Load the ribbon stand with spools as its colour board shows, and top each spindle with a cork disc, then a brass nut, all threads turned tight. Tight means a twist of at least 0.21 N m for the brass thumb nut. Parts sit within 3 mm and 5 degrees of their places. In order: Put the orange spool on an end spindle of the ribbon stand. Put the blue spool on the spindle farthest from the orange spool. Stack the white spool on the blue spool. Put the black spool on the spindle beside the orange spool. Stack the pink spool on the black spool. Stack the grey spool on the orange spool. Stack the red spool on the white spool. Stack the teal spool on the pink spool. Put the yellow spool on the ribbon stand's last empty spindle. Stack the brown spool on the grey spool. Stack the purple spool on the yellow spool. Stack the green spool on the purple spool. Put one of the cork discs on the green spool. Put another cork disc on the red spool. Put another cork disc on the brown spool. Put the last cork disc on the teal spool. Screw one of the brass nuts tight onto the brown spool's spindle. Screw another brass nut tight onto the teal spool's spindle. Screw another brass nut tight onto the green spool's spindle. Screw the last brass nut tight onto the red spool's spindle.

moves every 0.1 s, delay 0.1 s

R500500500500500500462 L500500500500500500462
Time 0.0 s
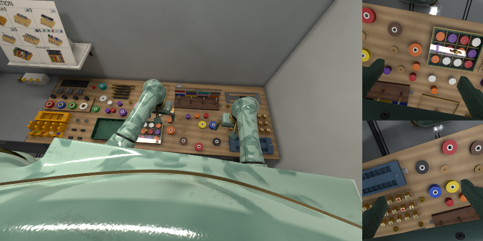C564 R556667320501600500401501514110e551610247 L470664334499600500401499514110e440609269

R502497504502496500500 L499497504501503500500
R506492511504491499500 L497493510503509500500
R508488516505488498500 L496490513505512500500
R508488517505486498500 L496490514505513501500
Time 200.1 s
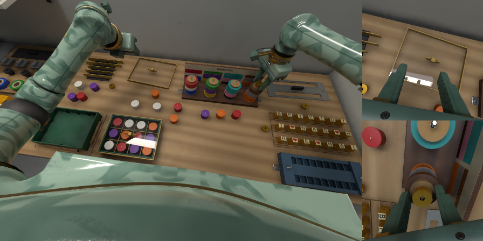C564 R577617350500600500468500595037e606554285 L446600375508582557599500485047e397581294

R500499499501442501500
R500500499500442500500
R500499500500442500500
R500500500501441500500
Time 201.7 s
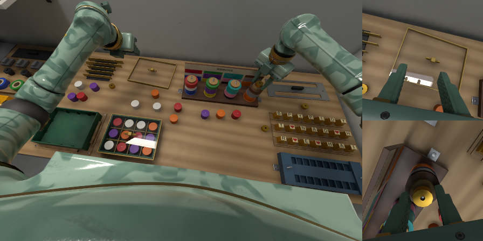C564 R577617350500600500565500424037e604564283 L446600375508582557599500485047e397581294

R500500499500442501500
R500499500501442501500
R499500500501442501500
R499500499501441500500
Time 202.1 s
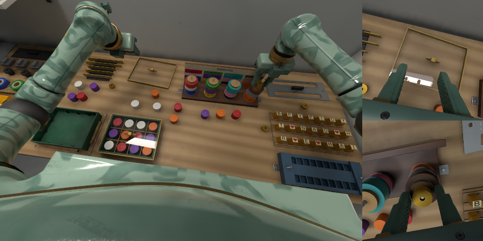C564 R577617350500600500600500501037e603566283 L446600375508582557599500485047e397581294

R500499500501441500500
R501499500500446500500
R501500499500466500500
hold
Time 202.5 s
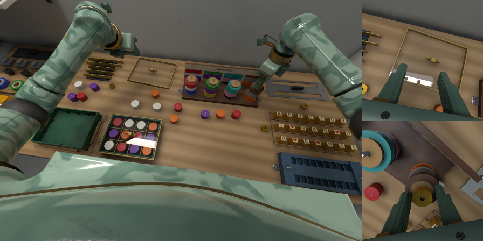C564 R577617350500600500566500575037e601568282 L446600375508582557599500485047e397581294

hold
hold
R500499500500500500483
hold
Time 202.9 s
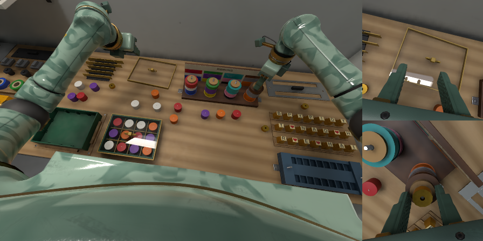C564 R577617350500600500565500576027e601568282 L446600375508582557599500485047e397581294

hold
hold
R500499500500513500500
R500499500500537500490
R500499500500553500500
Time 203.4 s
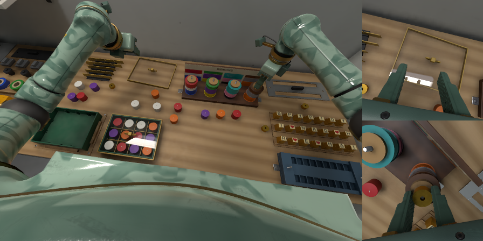C564 R577617350500600500576500565026e602568282 L446600375508582557599500485047e397581294

R500499500500557499500
R500499500499558499500
R500499500499558500500
R500499500500559500500
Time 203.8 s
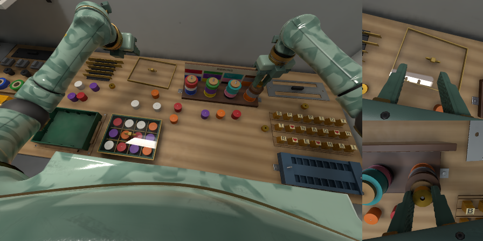C564 R577617350500600500599500485026e603565283 L446600375508582557599500485047e397581294

R500500500500558499500
R500500500499558499500
R500500500499559500500
R500500500499559500500
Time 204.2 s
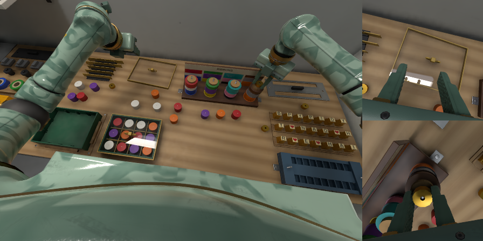C564 R577617350500600500561500421026e604564283 L446600375508582557599500485047e397581294

R500500500499559499500
R500499500499558499500
R500500500499558500500
R500500500500558500500
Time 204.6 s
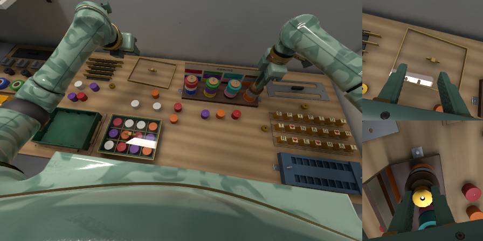C564 R577617350500600500466500406026e605561283 L446600375508582557599500485047e397581294

R500500499499558500500
R500500499499559500500e501498501
R500500499499558500500
R500500499500558500500
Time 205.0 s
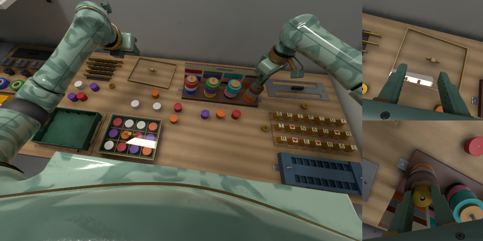C564 R577617350500600500406500466026e606559284 L446600375508582557599500485047e397581294

R500500499500559499500
R500500499499559499500
R500500499499558500500
R500499499499558500500
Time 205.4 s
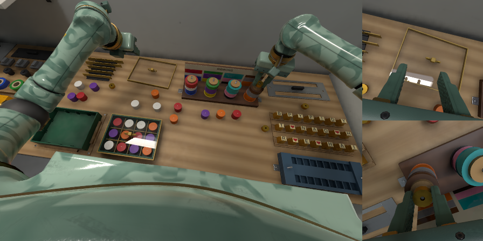C564 R577617350500600500414500551026e606556284 L446600375508582557599500485047e397581294

R500499499499558500500
R500499499499559499500
R500499499499559499500
R500500499500545500500
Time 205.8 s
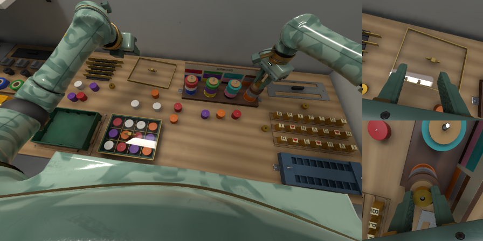C564 R577617350500600500485500599026e607554285 L446600375508582557599500485047e397581294

R500499499500522500500
hold
hold
R499499499500499500511
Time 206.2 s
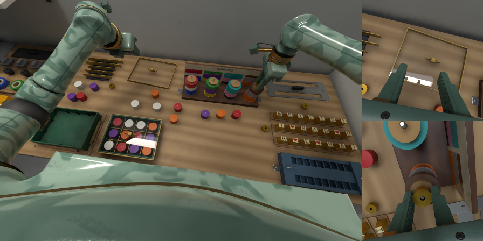C564 R577617350500600500515500599026e607553285 L446600375508582557599500485047e397581294

hold
R500499500500500500500
hold
R500500500500496500500
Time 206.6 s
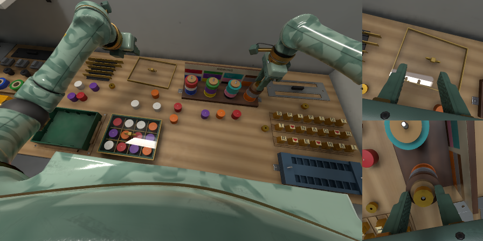C564 R577617350500600500515500599037e607553285 L446600375508582557599500485047e397581294

R500500499500476500500
R500499499500454500500
R500499500501444500500
R500500500501442501500
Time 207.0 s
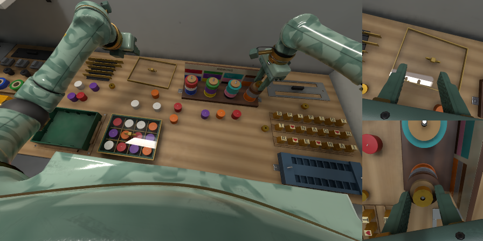C564 R577617350500600500469500595037e607555284 L446600375508582557599500485047e397581294

R500500499500442501500
R500500499500441500500
R500500500501441500500
R500500500501442500500
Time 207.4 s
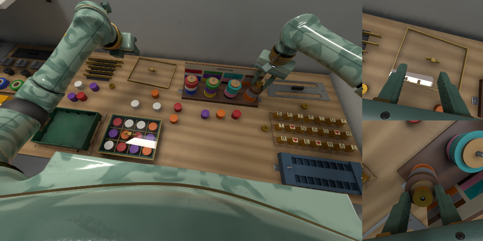C564 R577617350500600500411500546037e606557284 L446600375508582557599500485047e397581294

R500500499500442500500
R500499499500442500500
R500499500500442500500
R500499500501442500500
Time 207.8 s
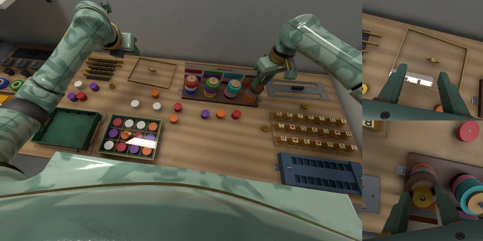C564 R577617350500600500408500461037e605559284 L446600375508582557599500485047e397581294

R500500500501442501500
R500500499500441500500
R500499499500442500500
R499499500501442500500
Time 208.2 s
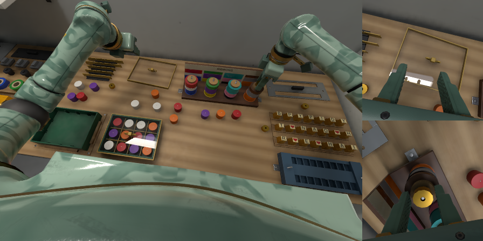C564 R577617350500600500471500404037e604562283 L446600375508582557599500485047e397581294

R500500500501442501500
R500500499501441501500
R500500499501441500500
R500499500501442500500
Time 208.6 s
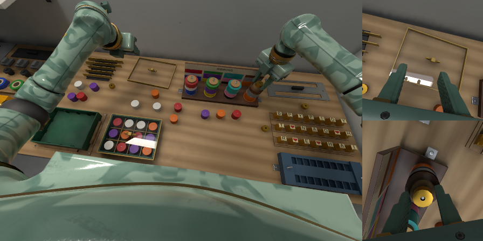C564 R577617350500600500564500423037e604565282 L446600375508582557599500485047e397581294

R500499500500442500500
R500500500500442500500
R500500499501442500500
R500499499501442501500
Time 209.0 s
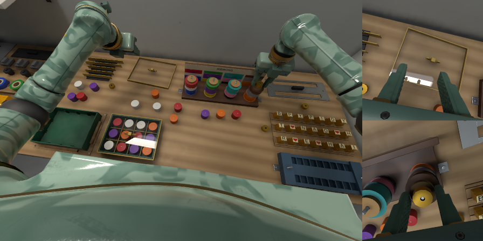C564 R577617350500600500599500490037e602566283 L446600375508582557599500485047e397581294

R500499500501442501500
R500500500501446500500
R500500499500466500500
R500499499500488500500
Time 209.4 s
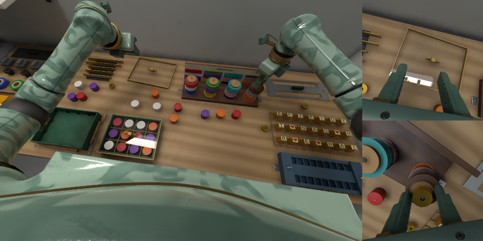C564 R577617350500600500569500573037e601568282 L446600375508582557599500485047e397581294

R500499500
hold
R500500500500500500483
hold
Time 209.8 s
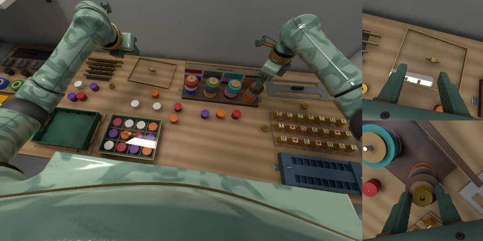C564 R577617350500600500565500576037e601568282 L446600375508582557599500485047e397581294

hold
hold
R500499500500504500500
R500499500500525500500
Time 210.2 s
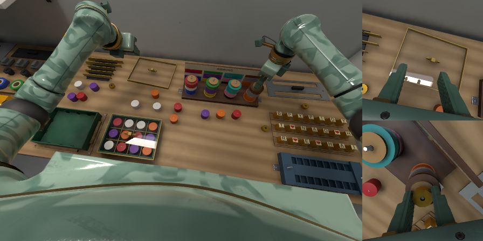C564 R577617350500600500565500576027e601568282 L446600375508582557599500485047e397581294

R500499500500546500490
R500499499499556500500
R500499499499558500500
R500499499499559500500
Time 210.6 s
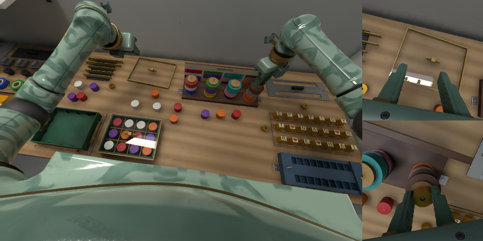C564 R577617350500600500596500528027e602567282 L446600375508582557599500485047e397581294

R500499500499559499500
R500499500499558499500
R500499500500558499500
R500499499500558500500
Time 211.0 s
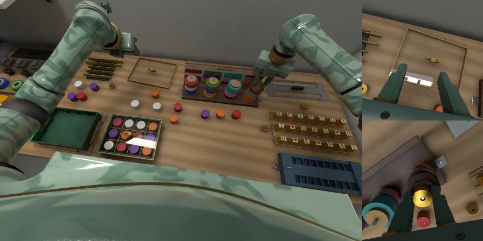C564 R577617350500600500576500435027e604564283 L446600375508582557599500485047e397581294

R500499499500558500500
R500499499499558500500
R500499499499559500500
R500499500499558499500
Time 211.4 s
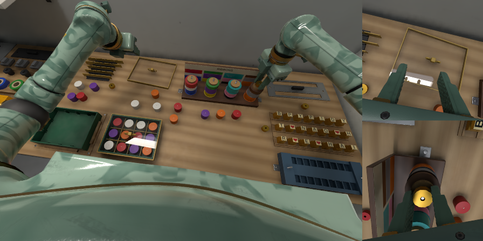C564 R577617350500600500498500400026e605562283 L446600375508582557599500485047e397581294

R500499500499558499500e499498502
R500500500499558500500
R500500500499558500500
R500500499499558500500
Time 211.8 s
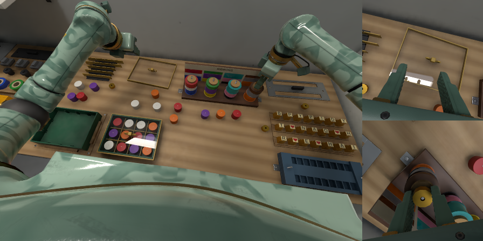C564 R577617350500600500429500429026e605561283 L446600375508582557599500485047e397581294

R500499499500559500500
R500500499499559499500
R500500499499559499500
R500500499499558500500
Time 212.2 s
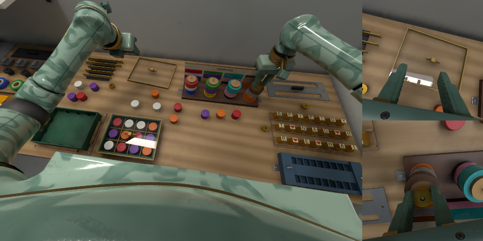C564 R577617350500600500400500510026e606558284 L446600375508582557599500485047e397581294

R500500499500558500500
R500500499499558499500
R500500499499558499500
R500500499499558499500
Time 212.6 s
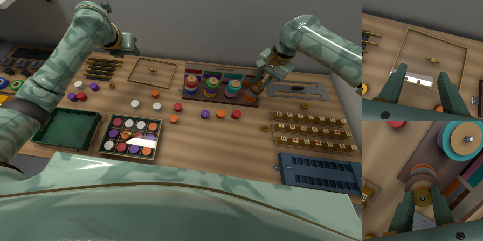C564 R577617350500600500444500583026e606556284 L446600375508582557599500485047e397581294

R500500499499554499500
R500499499499534500500
R500499499499512500500
hold
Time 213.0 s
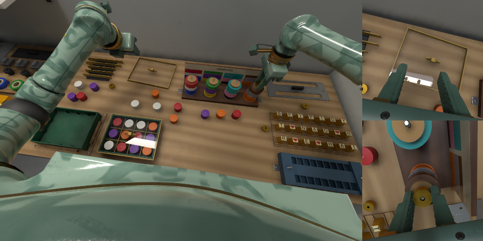C564 R577617350500600500514500599026e607553285 L446600375508582557599500485047e397581294

hold
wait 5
R500499499500500500512
hold
hold
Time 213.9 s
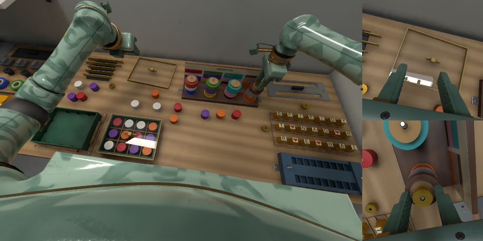C564 R577617350500600500515500599037e607553285 L446600375508582557599500485047e397581294

R500499499
R500499499500488500500
R501499499500466500500
R500500499500451500500
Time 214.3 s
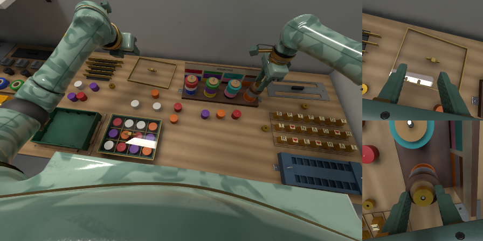C564 R577617350500600500501500600037e607554284 L446600375508582557599500485047e397581294

R500500500500446500500
R500499500500445500500
R500499500500445501500
R499500500501445501500
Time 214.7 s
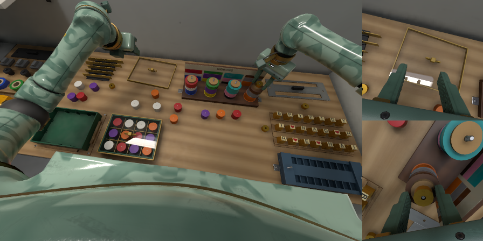C564 R577617350500600500428500569037e606556284 L446600375508582557599500485047e397581294

R500500499501445500500
R500499499500445500500
R500499500500445500500
R500500500501445500500
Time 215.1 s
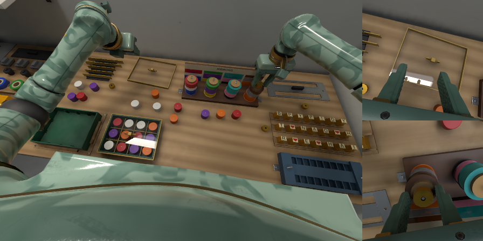C564 R577617350500600500401500483037e606559284 L446600375508582557599500485047e397581294

R500500499501445501500
R500499499500445500500
R500499500500446500500
R500500500501446500500
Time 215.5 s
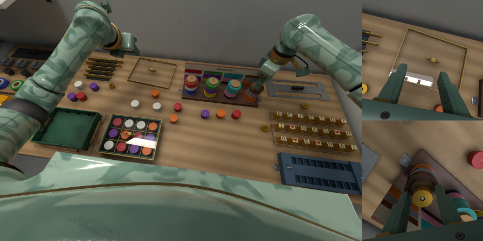C564 R577617350500600500445500416037e605561283 L446600375508582557599500485047e397581294

R500500500501445500500
R500499499500445500500
R500499499500445500500
R499500500501446501500
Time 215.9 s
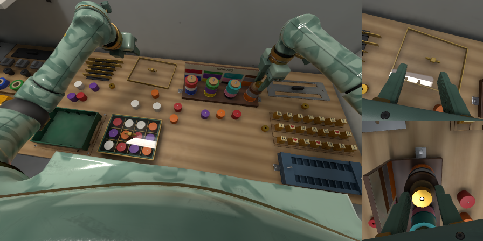C564 R577617350500600500525500403037e604563283 L446600375508582557599500485047e397581294

R500500500501446501500
R500499500500457500500
R500499499500479500500
hold
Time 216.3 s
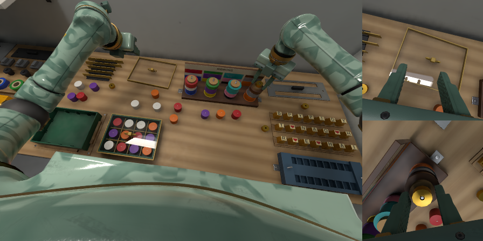C564 R577617350500600500574500433037e603565283 L446600375508582557599500485047e397581294

hold
hold
R500500500500500500483
hold
hold
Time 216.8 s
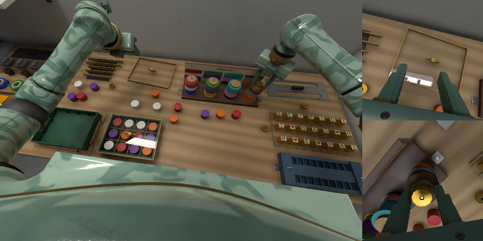C564 R577617350499600500575500434027e603565283 L446600375508582557599500485047e397581294

hold
R501500500500512499500
R501500500500532499490
R501500499500545499500
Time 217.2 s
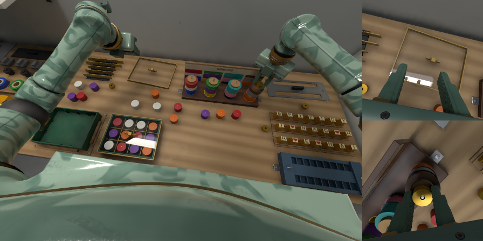C564 R577617350500600500565500424027e603565283 L446600375508582557599500485047e397581294

R501500499500549499500
R501500499499550500500
R501500499499550500500
R500499499499550500500
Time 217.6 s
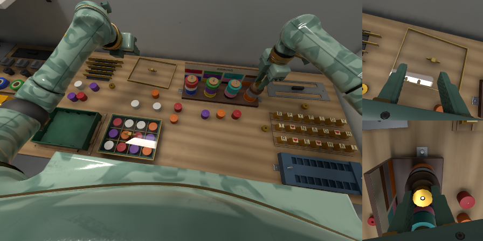C564 R577617350500600500488500401026e605562283 L446600375508582557599500485047e397581294

R500499499499549499500
R500499499499549499500
R500499499499550500500
R500499499499550500500
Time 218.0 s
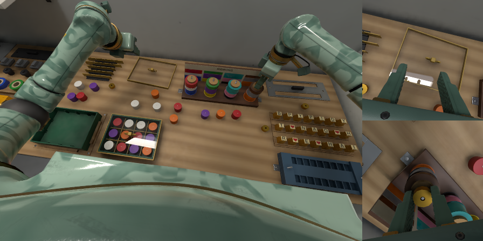C564 R577617350500600500424500435026e605560283 L446600375508582557599500485047e397581294

R500499499499550500500
R500499499499550500500
R500499499499550500500
R500499499500550500500
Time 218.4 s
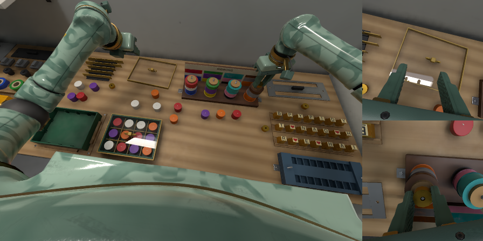C564 R577617350500600500400500503026e606558284 L446600375508582557599500485047e397581294

R500499500500551499500
R500499500500551499500
R501500500500551500490
R501500499500539500490
